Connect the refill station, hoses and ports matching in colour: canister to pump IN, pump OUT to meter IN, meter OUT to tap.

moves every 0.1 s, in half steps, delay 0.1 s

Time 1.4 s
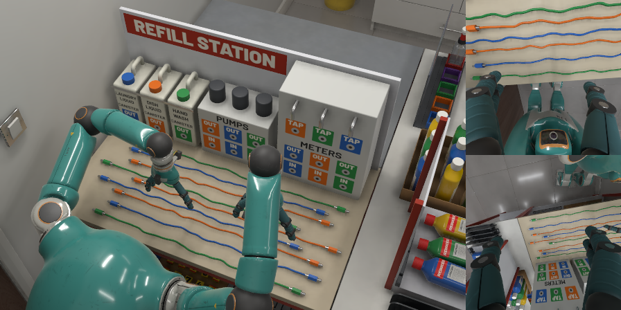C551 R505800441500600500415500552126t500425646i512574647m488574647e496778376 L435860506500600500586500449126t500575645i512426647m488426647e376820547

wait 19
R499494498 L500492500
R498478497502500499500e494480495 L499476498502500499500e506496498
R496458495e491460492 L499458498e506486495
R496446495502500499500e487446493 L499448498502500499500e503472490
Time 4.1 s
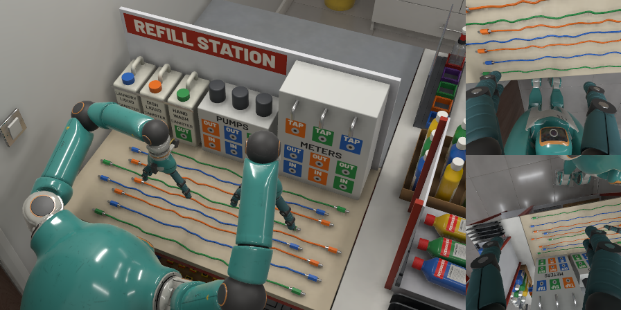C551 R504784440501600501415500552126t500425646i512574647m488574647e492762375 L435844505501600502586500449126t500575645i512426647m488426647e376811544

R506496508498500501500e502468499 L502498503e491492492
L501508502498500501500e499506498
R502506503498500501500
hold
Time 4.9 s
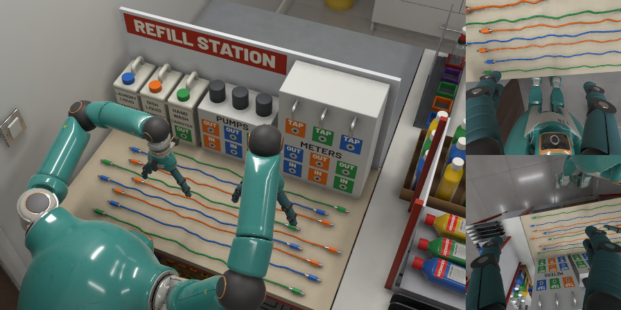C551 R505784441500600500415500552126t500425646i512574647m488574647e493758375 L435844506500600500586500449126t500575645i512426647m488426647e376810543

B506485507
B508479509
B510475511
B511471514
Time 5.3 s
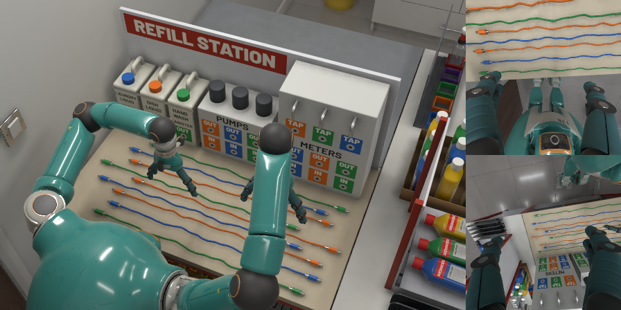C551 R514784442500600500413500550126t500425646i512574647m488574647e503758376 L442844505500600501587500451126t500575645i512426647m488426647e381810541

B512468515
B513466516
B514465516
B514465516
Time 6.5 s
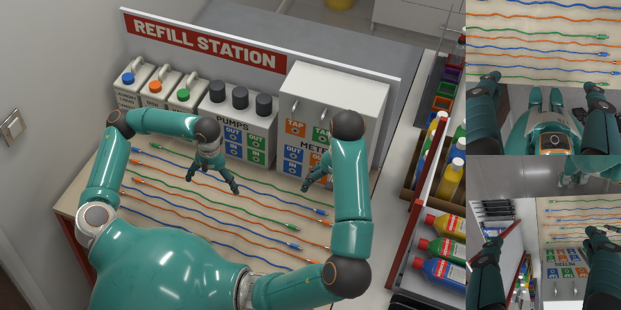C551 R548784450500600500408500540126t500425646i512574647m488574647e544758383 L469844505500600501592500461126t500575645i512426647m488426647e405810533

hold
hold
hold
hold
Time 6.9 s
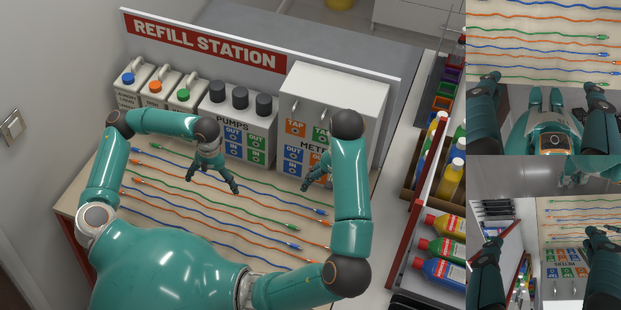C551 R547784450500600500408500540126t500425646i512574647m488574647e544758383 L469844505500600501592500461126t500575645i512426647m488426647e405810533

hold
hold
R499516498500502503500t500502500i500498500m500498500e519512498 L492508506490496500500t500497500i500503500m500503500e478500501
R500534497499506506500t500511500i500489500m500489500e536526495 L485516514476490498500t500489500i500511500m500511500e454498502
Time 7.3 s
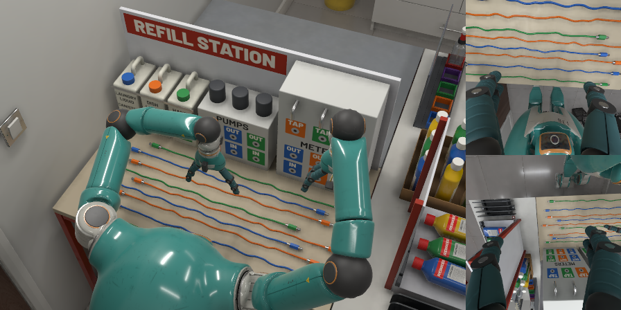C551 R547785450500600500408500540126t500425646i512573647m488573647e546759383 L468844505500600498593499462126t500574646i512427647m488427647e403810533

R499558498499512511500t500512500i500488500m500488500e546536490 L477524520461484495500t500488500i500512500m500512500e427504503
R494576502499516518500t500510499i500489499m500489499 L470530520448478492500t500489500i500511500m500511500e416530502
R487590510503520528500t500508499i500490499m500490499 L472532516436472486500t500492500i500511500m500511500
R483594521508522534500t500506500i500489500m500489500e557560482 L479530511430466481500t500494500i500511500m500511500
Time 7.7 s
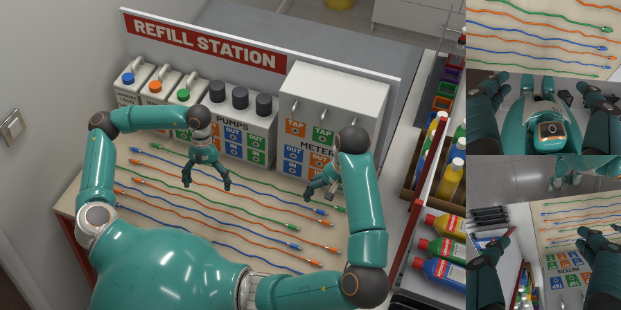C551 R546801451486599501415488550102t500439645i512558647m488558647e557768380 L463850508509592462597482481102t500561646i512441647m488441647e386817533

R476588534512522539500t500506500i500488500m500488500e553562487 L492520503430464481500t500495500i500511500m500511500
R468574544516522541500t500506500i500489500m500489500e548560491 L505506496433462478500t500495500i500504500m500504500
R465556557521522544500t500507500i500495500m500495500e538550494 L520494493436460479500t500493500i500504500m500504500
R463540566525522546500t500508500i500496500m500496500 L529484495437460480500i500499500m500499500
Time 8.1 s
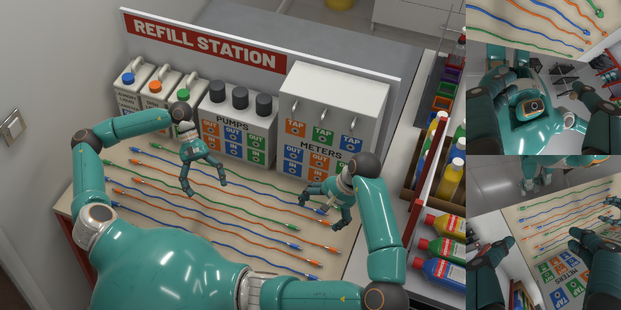C551 R539817460458589517433457560082t500446646i512546646m488546646e567781377 L464851507538560429592468522087t500554646i512450647m488450647e372832530

R463522576527522545500t500508500 L539474498438458482500t500491501i500511500m500511500
R466506584530522545500t500509501i500489500m500489500 L545466503438456485500t500500499i500502500m500502500
R472490589532524546500t500499500i500499500m500499500 L550458510437456487500t500499500i500502500m500502500
R479476591534528544500t500501500i500498500m500498500 L553454517436456491500t500480497i500514498m500514498
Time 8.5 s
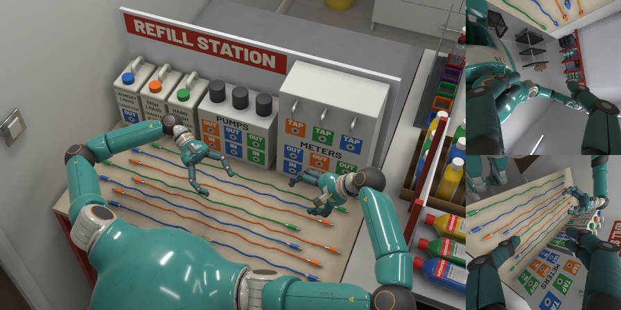C551 R531818478436564543463426557068t500455646i512540647m488540647e571787379 L475843507566519427575478562078t500550646i512455647m488455647e367844526

R489464591536530543500t500517497i500488498m500488498 L554452524436456496500t500499500i500498500m500498500
R496456591536532540500t500502500i500503500m500503500 L551452531434456500500i500496500m500496500
R507448588536534538500t500498500i500505500m500505500 L546458538432458504500t500510500
R519446584536536533500 L544466544432458507500
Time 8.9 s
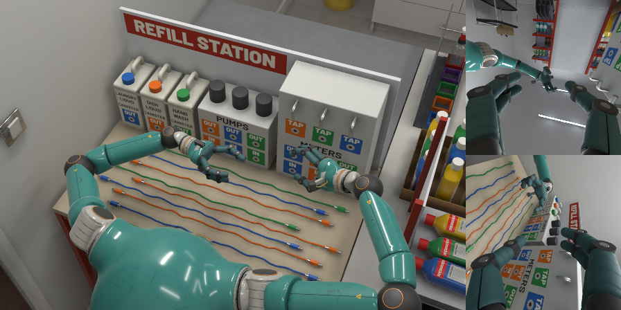C551 R530808498435530570501408539064t500459646i512540646m488540646e576793383 L486832514586488451551516585075t500547646i512454647m488454647e365851523

R531448577532542529500 L539476548433458511500
R541452570527544525500 L533486550433458514500
R547462562520546520500 L524500552435458517500
R554474554514548515500 L516514553436458521500
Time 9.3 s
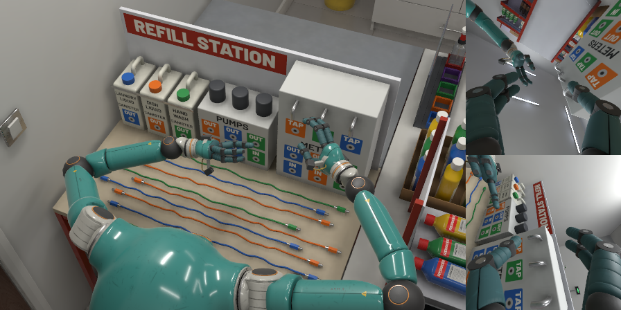C551 R538798514458504591527405517071t500455646i512544646m488544646e579798388 L494829526598483487521562576078t500548645i512453647m488453647e364850523

R556488543507550510500 L506526554438458525500
R554502534498550504500 L494538552442456529500
R553522523486548498500 L479552551446454531500
R551538511478544494500 L466560551450452533500
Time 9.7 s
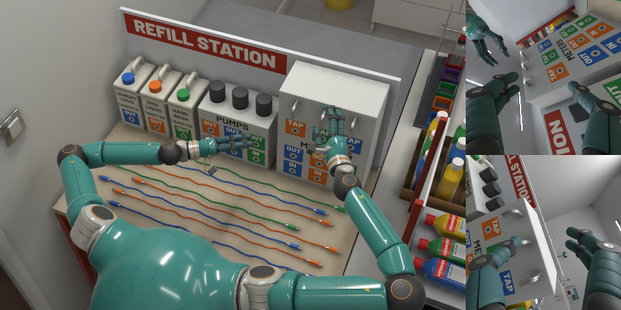C551 R551799522492504600534406507071t500455646i512544646m488544646e581800393 L493837538597506523485589542078t500548645i512453647m488453647e362836526

R546554500469540489500 L450566550455450537500
R540568492462536486500 L435568550459448539500
R533578480452530484500 L418570550463446541500
R524584472445524481500 L405568550467446543500
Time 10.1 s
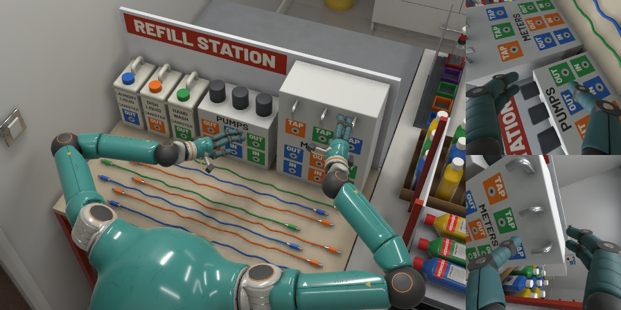C551 R560814519520531593528407525071t500455646i512544646m488544646e582801398 L479853549576542550451587501078t500548645i512453647m488453647e361825526

R518586464440516481500 L392562550471446545500
R514590462435508484500 L382558550472446546500
R510588460433502488500 L375550548474446548500
R504588462430498491500 L374544546474448548500
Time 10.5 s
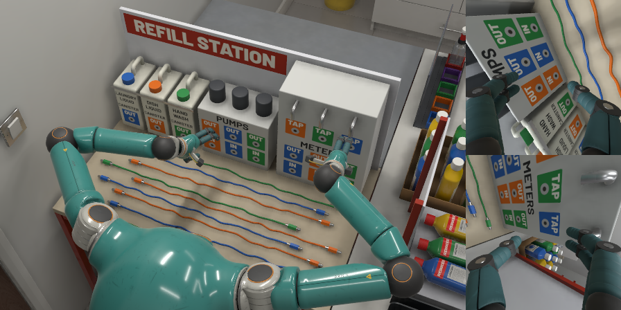C551 R564834510531566568521425563071t500455646i512544646m488544646e583802407 L453866560534573560433563461078t500548645i512453647m488453647e359819526

R501584469431494495500 L377542544471452547500e511480504
R501584479433492501500 L382540543467456546500e515484506
R504588492436494509500e492520579 L390540541462458542500
R505594506440500513500e485520589 L402544540458462534500
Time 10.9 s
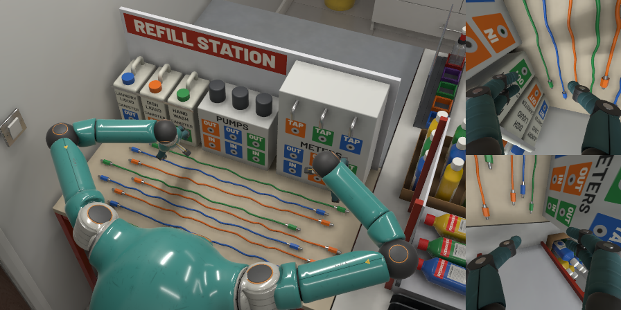C551 R564853504527592529516466593071t500455646i512544646m488544646e582806422 L427876569488589543437527427078t500548645i512453647m488453647e362816526

R507608525444508515500 L417550543454466525500e531510514
R511620537449514516500 L431558548454470515500
R517624542460522510500 L450554553461476505500
R522618539471526505500 L463552551472480499500
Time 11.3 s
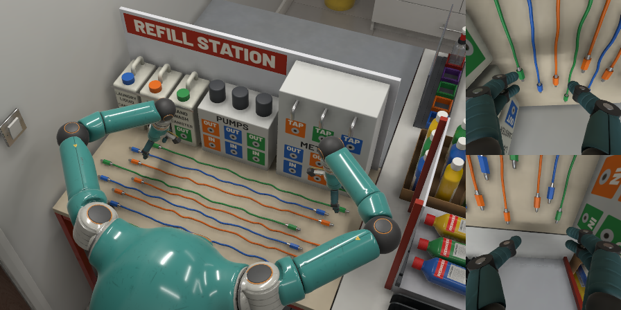C551 R566878510517598490528505596071t500455646i512544646m488544646e576817444 L411887578471595507453492412078t500548645i512453647m488453647e370821530

R520594530482524499500 L476538544484486495500
R517566519490518497500 L484524532494490495500
R512534509498510497500 L492510519
R504512502
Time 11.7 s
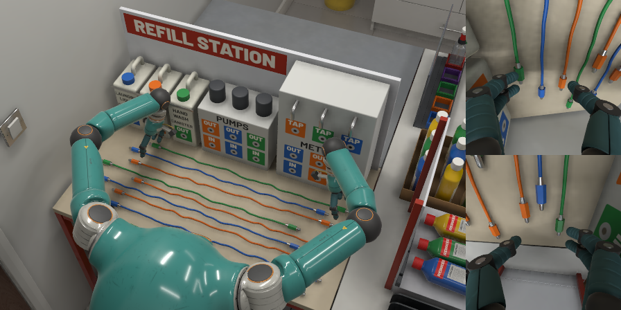C551 R569893514515596478540515590071t500455646i512544646m488544646e570826454 L408893585474597497460486409078t500548645i512453647m488453647e375826531

L498500501500500500500
hold
hold
R499512506 L503510508
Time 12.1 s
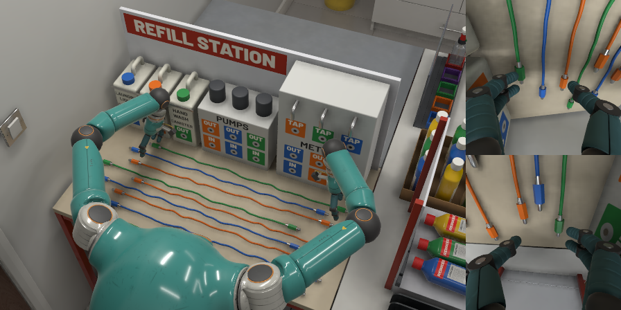C551 R569893514515596478540514591071t500455646i512544646m488544646e570826454 L408893585474597496460486409078t500548645i512453647m488453647e375826531

R498526507 L505522514
R498536507 L505532514
R498534504t500501498i500499499m500499499 L503532510t500495498i500504499m500504499
R498522497t500506500i500495500m500495500 L500522500i500505498m500505498
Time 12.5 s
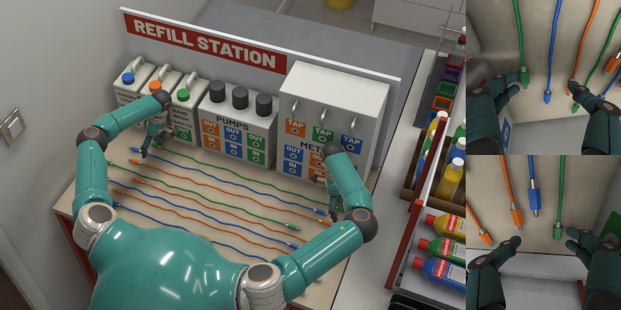C551 R569900516515596478540514591071t500456645i512544646m488544646e569830456 L409899588474597496460486409076t500547645i512454647m488454647e379829532

R496510491t500502497i500497496m500497496 L496510488t500497500i500501500m500501500
R496496491t500506492i500489485m500489485 L491504479t500492499i500506500m500506500
R498484494t500508486i500490485m500490485 L489500479t500484497i500512499m500512499
R500476500502500499500t500510487i500491489m500491489e505480496 L492490486t500470492i500524496m500524496
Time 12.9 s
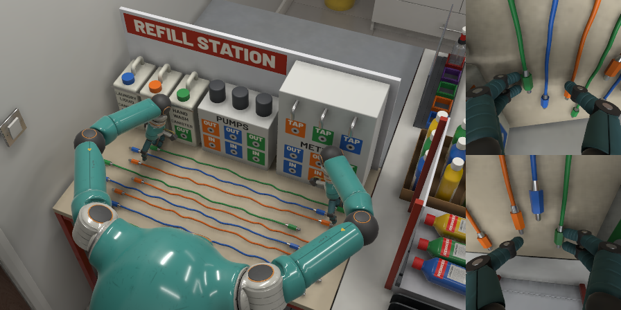C551 R568900514515596479540514591056t500461640i512534638m488534638e569830455 L408901585474597497460486409065t500541644i512458646m488458646e377829532

R501476504506500498500t500507492i500491496m500491496 L498478497500500500500t500461482i500533490m500533490
R501486504509502496500t500504497i500494499m500494499 L502476503502500499500t500468482i500529489m500528489
R501496504512502493500t500503499i500495500m500495500 L504482505506500498500t500523501i500488492m500487492
R498502504515502493500t500505500i500497500m500497500 L504490505509500496500t500528502i500486492m500485492
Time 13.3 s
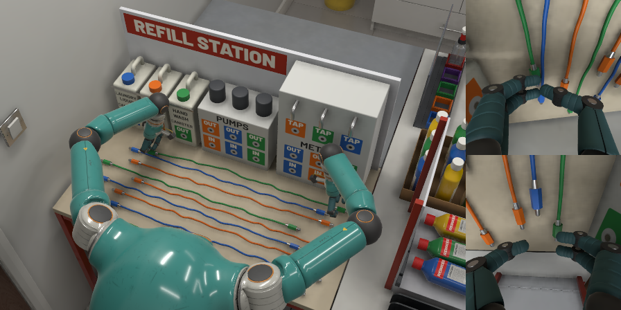C551 R568897515518597485541506591037t500471629i512525631m488525631e572827452 L407896585475597499460488409000t500505629i512489636m488489636e373827531

R498502504515502493500t500500501i500495499m500495499 L504498505511500494500t500525500i500489495m500489495
R500500503514502495500t500510496i500489496m500489496 L504502505512500496500t500506494
R500500503510502497500t500502499i500498499m500498499 L505502504512500496500t500498497e486490495
Rt500510496i500495498m500495498 L504502505511500494500t500495500
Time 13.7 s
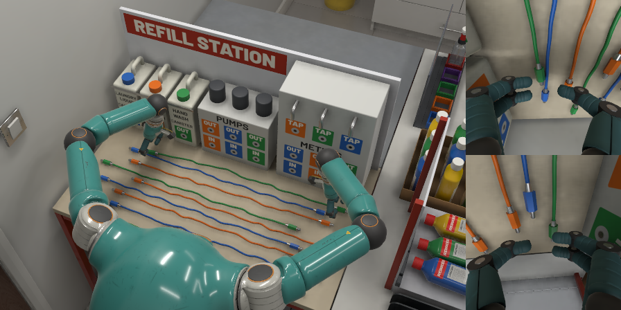C551 R568897516522597494543496590022t500478628i512517628m488517628e574826449 L408896586478597507460498409034t500529629i512477631m488477631e369826530

R500500500502500499500t500499502i500505502m500505502 L502502506511500494500t500496500i500506498m500506498
L502504503508500497500t500497500i500500499m500501500
Ri500505502m500505502 L502502503506500498500i500499500m500499500
R500500500
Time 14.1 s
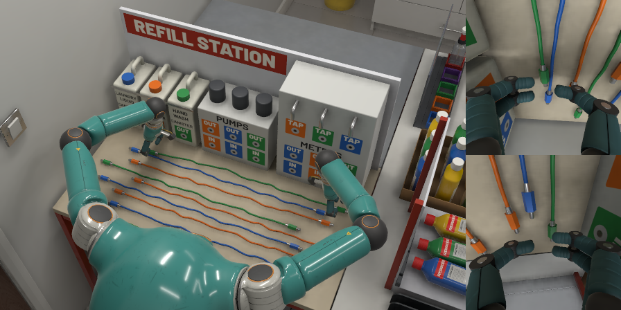C551 R568897516523597495543495590026t500478629i512521630m488521630e574826448 L409897587481597513460504409028t500525629i512479630m488480630e367825529

L500500500502500499500
hold
hold
R502508503t500502500 L502516503500488500500
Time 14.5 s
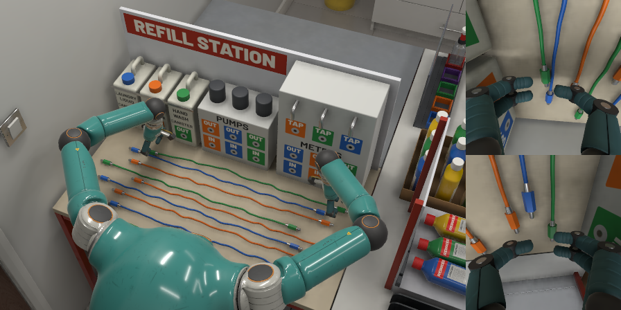C551 R568897516523597495543495590028t500477630i512522630m488522630e574826448 L409897587481597514460505409029t500524629i512478630m488477631e367825529

R504518509t500501500i500499500m500499500 L508530507500476500500t500497499i500502499m500503499
R505530514500502500500 L508534507500478500500t500498500i500501500m500502500
R507534515 L504528505500486500500t500496499i500503499m500503499
R504534509 L504522505t500492497i500507498m500506498
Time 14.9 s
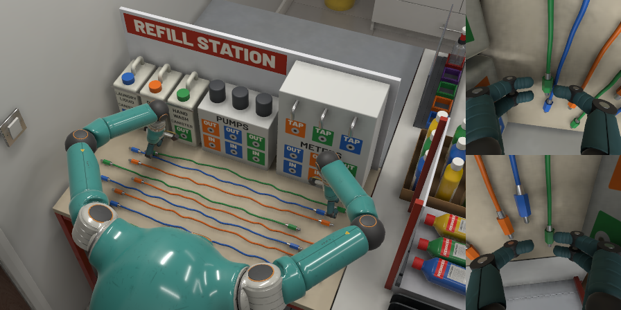C551 R569902518523597495543495590026t500478630i512522630m488521630e572829451 L410903588480597511473505404025t500522629i512479630m488479630e371829530

R502528503 L502516506500498500500t500500501i500500501m500500501
R500520500 L502512506m500498501
R501512502t500504500i500496500m500496500 L501512504t500500502i500502501m500502501
R501506502i500495500m500495500 L500508500t500497500i500505500m500505500
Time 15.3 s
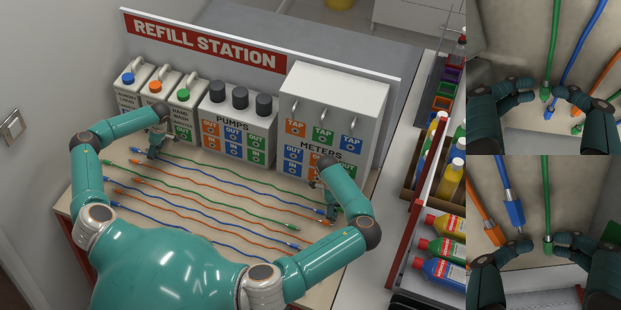C551 R569907519523597495544495590026t500478630i512521630m488521630e571832451 L410906589480597510474505403023t500520629i512480631m488480630e373831530

R502504503t500504500 L499506498t500495500i500505500m500505500
R504504505t500503500i500495500m500495500 L498506497t500501500i500505500m500505500
R502502506t500503500i500495500m500495500 L500504497i500505500m500505500
Rt500503500i500495500m500495500 L499504498i500505500m500505500
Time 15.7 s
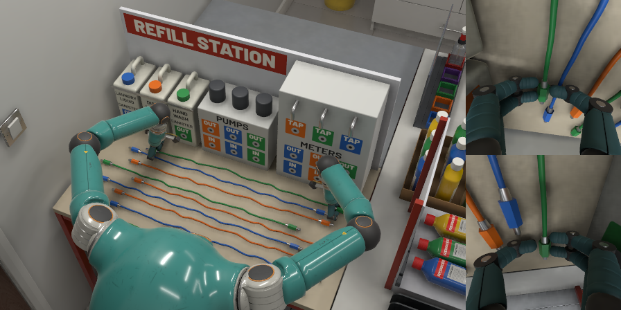C551 R570908520523597495543495590015t500483630i512515630m488515630e571832452 L410906589480597510474505403014t500517628i512487630m488487630e373831530

Rt500503500i500495500m500495500 Li500505500m500499500
Rt500499500i500495500m500501500 Li500505500
Rt500500499i500499500m500499500 Lt500497500i500502499m500503499
Rt500510493i500493495m500491495
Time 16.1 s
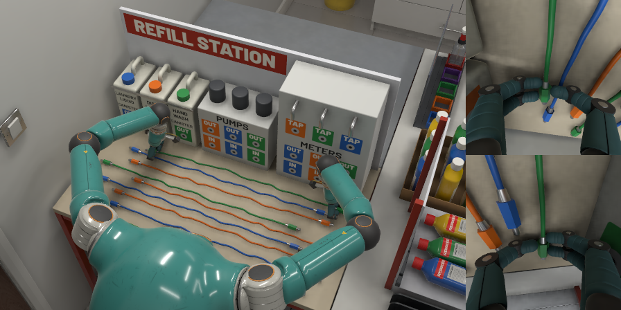C551 R570908520523597495543495590012t500483630i512511631m488513631e571832452 L410906589480597510474505403012t500518628i512491631m488487630e372831530

Rt500521486i500485490m500483490 Li500501499m500505499
Rt500526480i500480486m500478485 Lt500497500i500502499m500504499
Rt500525480i500479485m500477484 Lt500496499i500503498
Rt500525479 Li500504498m500505498
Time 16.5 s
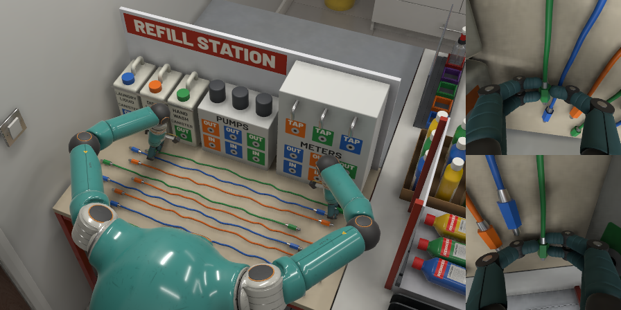C551 R570908520523597495543495590007t500486629i512510629m488512630e571832452 L410906588480597510474505403010t500517628i512490630m488489631e372831530

Rt500526479i500479486m500476485 L500504500t500495499
Ri500479486m500476484
Rt500526478i500478486 Lt500494498i500505498m500506497
hold
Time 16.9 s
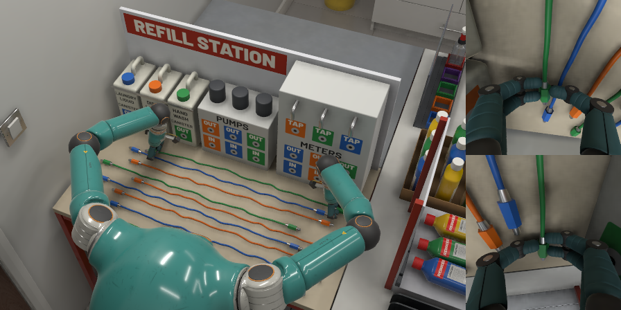C551 R570908520523597495543495590007t500486630i512509630m488512631e571832452 L410906588480597510474505403010t500517628i512490630m488489631e372831530

Lt500493497i500506497m500507496
Rt500527477i500478484m500475483
hold
Lt500491497i500507497m500509496
R500500500 L500502500
R500494500 L500496500t500490496i500508496m500510495
R499484498 L499486498
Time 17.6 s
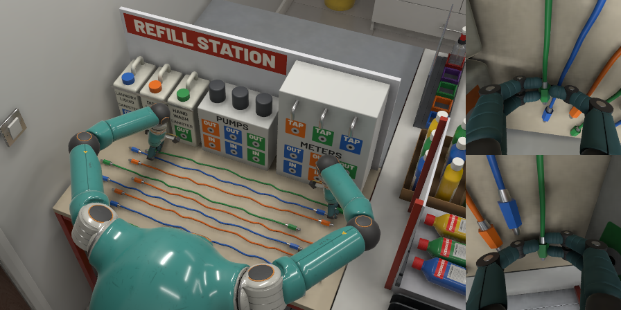C551 R570907520523597495543495590007t500486630i512509630m488512631e571832452 L410906588480597510474505403009t500516629i512491631m488489631e372831530

R496462495499500498500 L499462496t500489494i500510495m500511494
R491440492 L498436491
R485418487498498497500e508452494 L495414484500506500500t500488493i500510494m500512493
R477406483494494495500 L495402476500512500500
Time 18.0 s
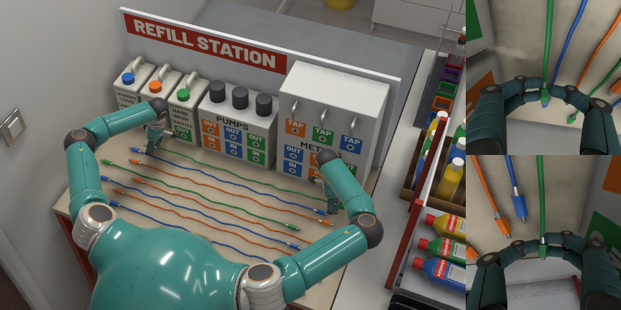C551 R568895518524597494543495590007t500486630i512509630m488512631e572826451 L410893586480597511472505404008t500516629i512491631m488489631e368825529

R467400480495484496500 L495400471498522501500t500487493i500511494m500513493e463446485
R460408480497474500500 L499412468498532501500e468448484
R449424489501466502500 L507428472498542501500t500485492i500512493m500514493
R437438503505458506500 L513444477498548501500
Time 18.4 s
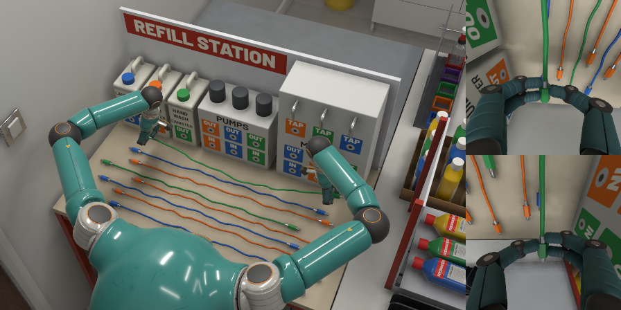C551 R559875515527596498526495597006t500487630i512509631m488512631e574816448 L410874580482597516451505413008t500516630i512492631m488490631e361814526

R426456519506454511500 L518462484497550502500t500484490i500513492m500515491
R420464534509452511500 L521468491498552501500
R415472537509450511500 L521474491498552501500
R414476538510450510500e482492526 L523480490497552502500t500483489i500514491m500516490
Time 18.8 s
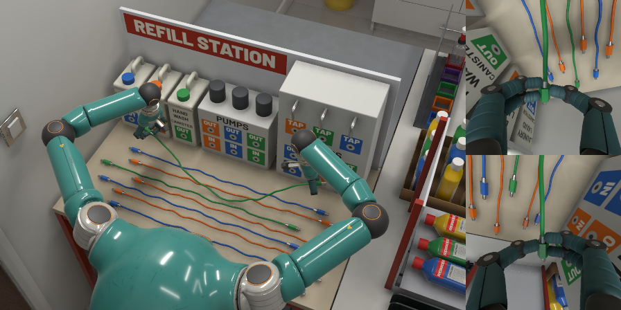C551 R542867521517598511491490599006t500487630i512509631m488512631e572814451 L414867577488597521422504438008t500516630i512492631m488490632e358811524

R412490537510450507500 L523494490498552501500
R412512537509450506500 L523514490498550501500t500482488i500515491m500517490
R414534536509448506500 L521534491498550501500
R414550536510448507500 L523550490498552501500t500481487i500516490m500518489e493510498
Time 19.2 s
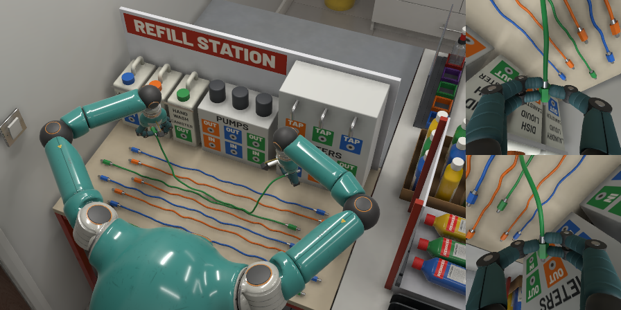C551 R523869529506597523455482587006t500487630i512509631m488512631e567816458 L419869575495597523404502472008t500516630i512492631m488490632e357813524

R414560536509450506500 L521558491498552501500
R415562537511452504500 L521558491498552501500t500480486i500516489m500519488
R416564539511452504500 L521560491498550501500
R420564541508452504500e460540533 L524558495498550501500t500479485i500517489
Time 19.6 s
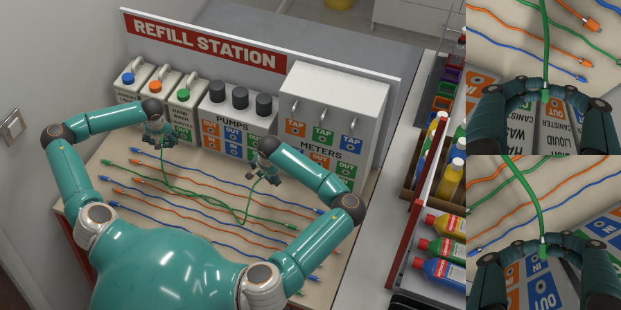C551 R504882537492595529427475564006t500487630i512509631m488512631e560826466 L424881573503597523401500510007t500516630i512492631m488490632e357817524

R437558546508456504500 L524556505498546501500
R458552550507464502500 L522552519500538500500t500478484i500518488m500520487
R480544550507472502500 L524544532500530500500
R498532547506480501500 L522534539500522500500t500477483i500518487m500521486
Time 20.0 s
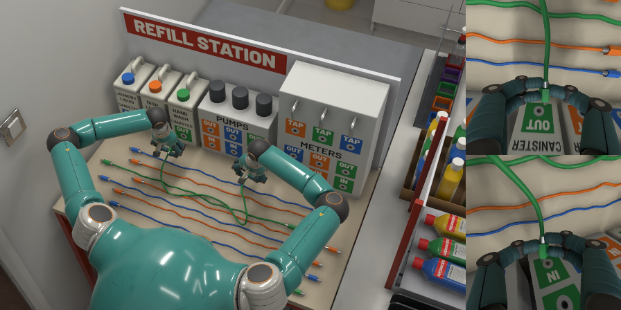C551 R494893548482594530413470540006t500487630i512509631m488512631e551833472 L429892577509597521408500539007t500516630i512493631m488490632e361823527

R505520536503488500500 L517522532500514500500
R505512524501494502500 L509514521500508500500t500476482i500519487
L503506510
R501502502 Lt500475481i500520486m500522485
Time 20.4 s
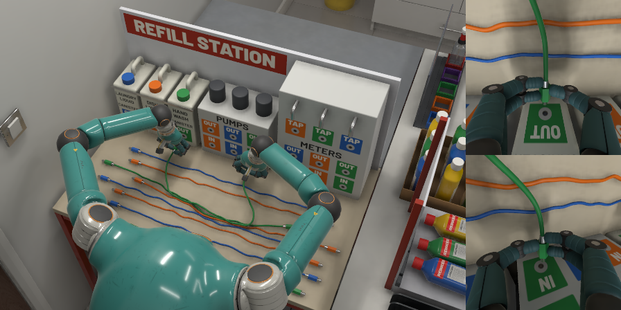C551 R495896554479593530411469534006t500487630i512509631m488512631e548835474 L431896582510597520411500546007t500516630i512493631m488490632e365825528

R500500500502500499500
Lt500474480i500521485m500523484
L500500500
Lt500474478i500521484m500524483
hold
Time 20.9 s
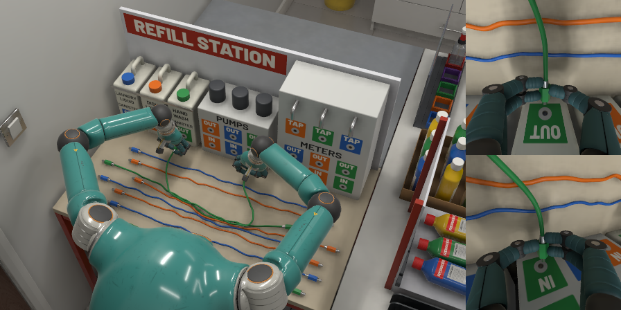C551 R495896554479593530411469534006t500486630i512509631m488512631e548836474 L432896582510597520411500545007t500515631i512493631m488490632e366826528

Lt500473478i500522484m500525483
hold
Lt500472477i500523483m500526482
Lt500471475m500526481
hold
Li500524481m500527480
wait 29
R504502505496500501500 L503498508497500502500
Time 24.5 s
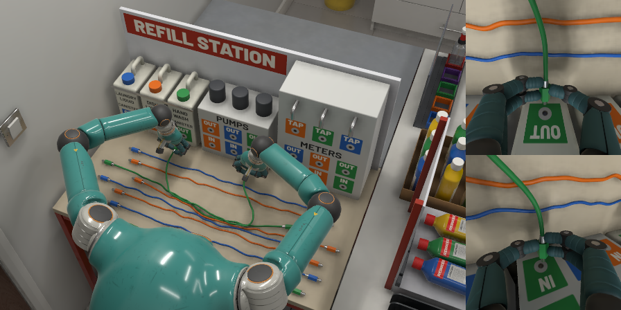C551 R495896554479593530411469534006t500486630i512509631m488512631e548836474 L432896582510597520411500545006t500515631i512493632m488490632e366826528

R509504511492498503500 L507494515492498503500
R512504519491498504500 L509492521491498504500
R514504522491500504500 L510492523491496504500
R511500521494500502500 L510496523
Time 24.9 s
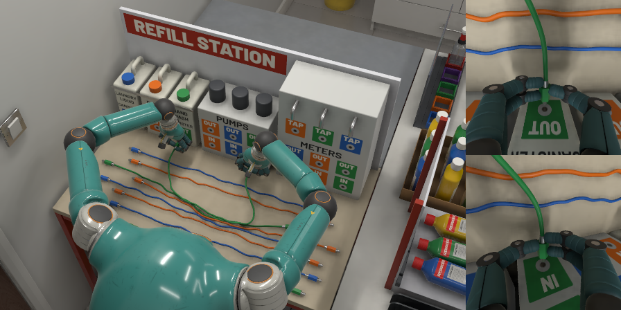C551 R497897557476594524411469535006t500486630i512509631m488512631e544836476 L433895586507599514410500544006t500515631i512493632m488490632e372826531

R510498523 L510498523
R506498518 L507500520
R507500512 L505500514
hold
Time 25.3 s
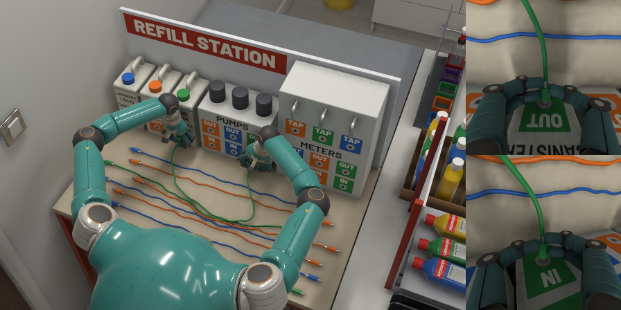C551 R498897560476594523411469535006t500486630i512509631m488512631e540836478 L435894589507599513410500543006t500515631i512493632m488490632e377827532

hold
hold
R507498510
R508498514 L504500512
R509500518 L505500516
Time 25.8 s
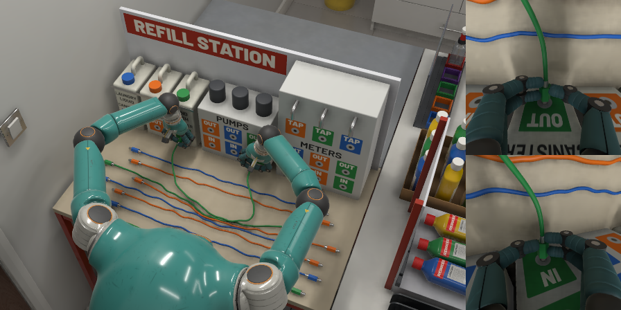C551 R499897561476594523411469535006t500486630i512509631m488512631e540836478 L435895590507599513410500543006t500515631i512493632m488490632e377827532

R509500518 L507498520
R511498521 L506498518
R514498525 L509498521
R514498525 L510498523
